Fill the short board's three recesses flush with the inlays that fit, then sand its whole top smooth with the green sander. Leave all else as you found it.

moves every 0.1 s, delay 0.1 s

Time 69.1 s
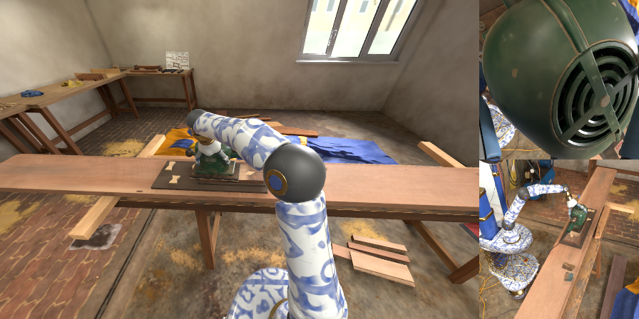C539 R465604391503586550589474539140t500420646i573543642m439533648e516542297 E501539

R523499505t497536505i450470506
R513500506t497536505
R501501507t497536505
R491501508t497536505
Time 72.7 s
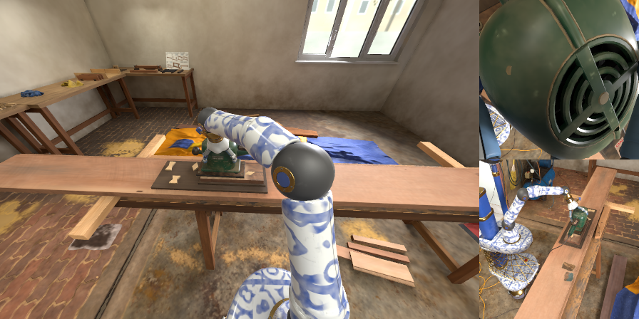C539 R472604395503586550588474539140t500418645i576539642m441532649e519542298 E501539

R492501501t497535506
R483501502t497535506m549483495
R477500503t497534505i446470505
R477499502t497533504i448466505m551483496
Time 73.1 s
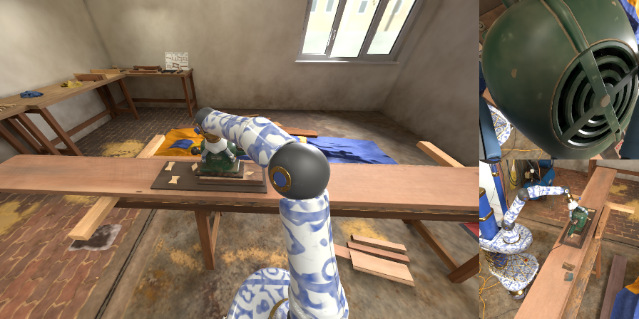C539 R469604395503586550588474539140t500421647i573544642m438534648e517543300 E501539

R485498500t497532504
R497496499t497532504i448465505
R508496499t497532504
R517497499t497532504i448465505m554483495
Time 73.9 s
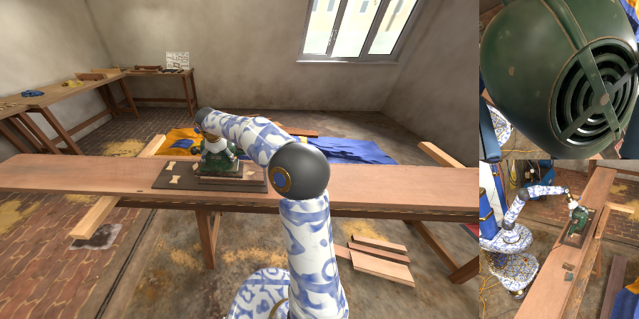C539 R471604395503586550588474539140t500419646i574541642m440533648e518542298 E501539

R494501501t497534505
R484501501t497534505
R478500502t497533505m550484496
R477499502t497532505
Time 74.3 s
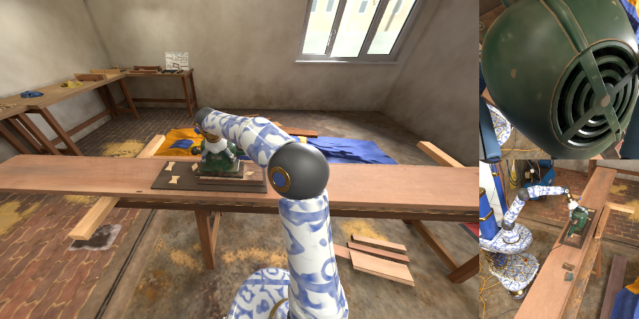C539 R469604395503587550588474539140t500421646i573543642m439534648e516543299 E501539

R485497501t497532505i447466505m551484496
R497496500t497532505
R507496499t497532505i447465505
R516496498t497532505m553484496
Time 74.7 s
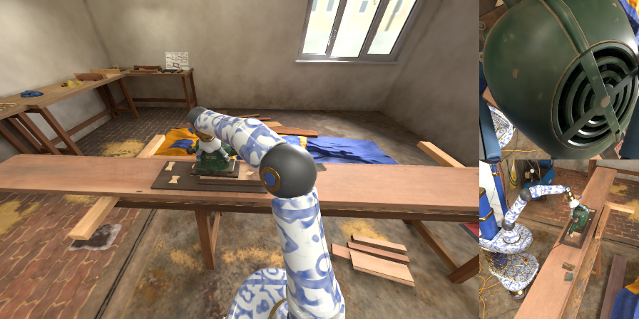C539 R465604395503587550588475539140t500421646i573543642m439534648e514545301 E501539

R523497498t497533505m554484495
R524499499t497534505i446469505
R516500500t497534505
R503501500t497534505i445469505m552484494
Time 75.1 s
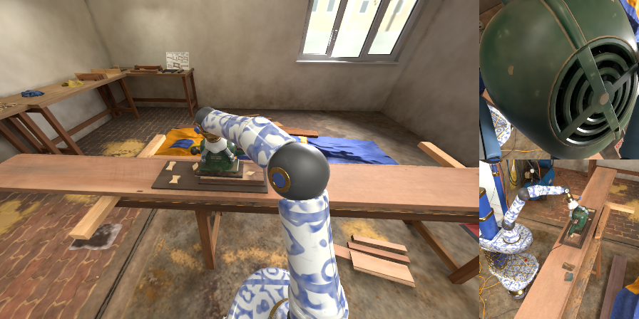C539 R471604395503586550588474539140t500419646i575541642m440533649e518542298 E501539

R492501501t497534505
R483501501t497534505
R477500502t497533505m550485496
R477499501t497532505i447465505
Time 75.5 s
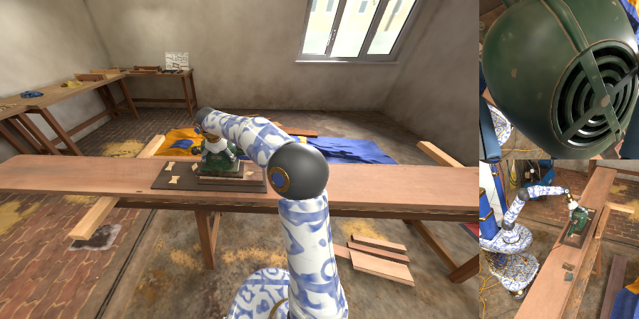C539 R469604395503587550588474539140t500421646i573543642m439534648e516543299 E501539

R484497500t497532505
R497496500t497532505e503500500
R507496499t497532505i447464505m552485496
R518497499t496532505m554484495
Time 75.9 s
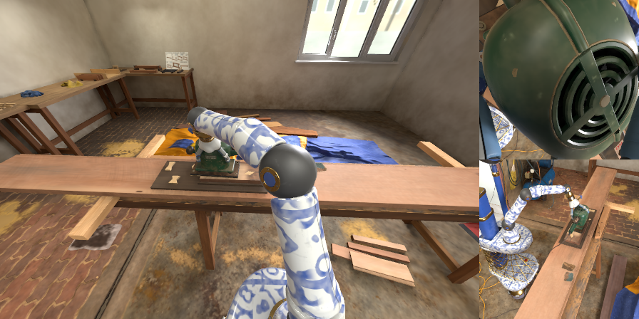C539 R465604395503587550588475539140t500421646i573543642m439534648e515545301 E501539

R523497498t496533505i446467505
R524499499t496534505
R515500500t497534505
R503501500t497534505
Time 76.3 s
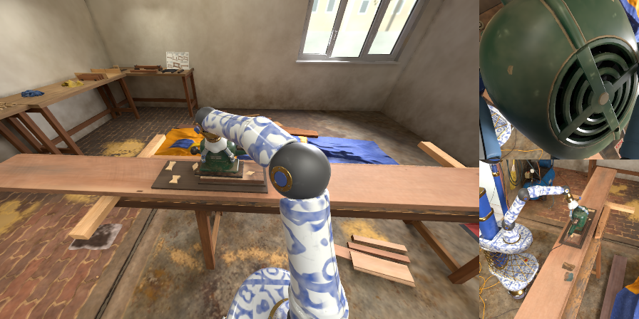C539 R471604395503587550588475539140t500419646i575540642m440533649e518542299 E501539

R494501501t497534505m552485494
R485501502t497534505
R478500502t497533505i445467505m550485495
R477499502t497532505m551485496
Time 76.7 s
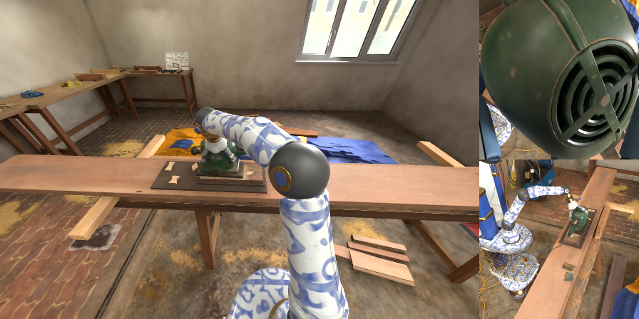C539 R469604395503587550588475539140t500421646i573543642m440534648e517543300 E501539

R484497500t497532505i446464505m551485496
R496496500t496532505
R507496499t496532505
R517496498t496532505m554484495
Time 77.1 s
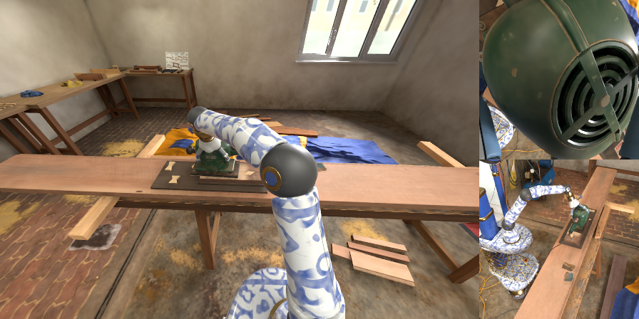C539 R465604395503587550589475539140t500421646i573543642m439534648e515545301 E501539

R523497498t496533505
R524499499t496534505
R517500500t496534505
R510500500t496534505i444468504
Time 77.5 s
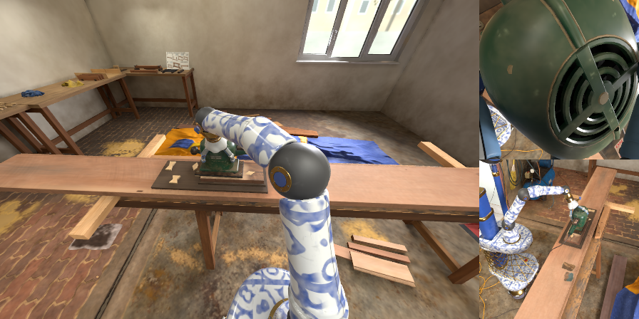C539 R471604395503586550588475539140t500419646i575540642m441533649e518542298 E501539

Rt497534505
Rt497534506m551486494
Rt497534506
Rt497534506
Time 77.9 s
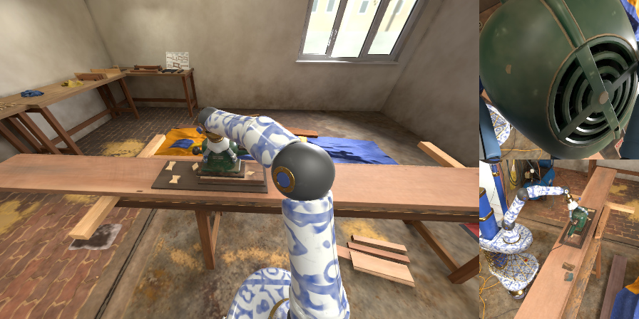C539 R473604395503586550588474539140t500418645i575540642m441532649e519542298 E501539

Rt497534505
Rt497535505m551485494
Rt497535505i443470504
R504500500t497535505
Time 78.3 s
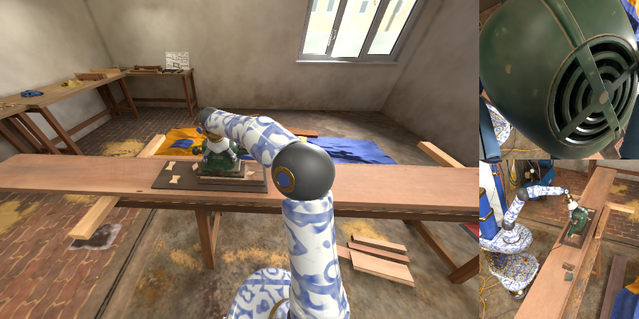C539 R473604395503586550588474539140t500418645i575539642m441532649e519542298 E501539

R500501501t497535506
R495501501t497535506
R486501501t497534506m550485495
R478501502t497534505m549486495
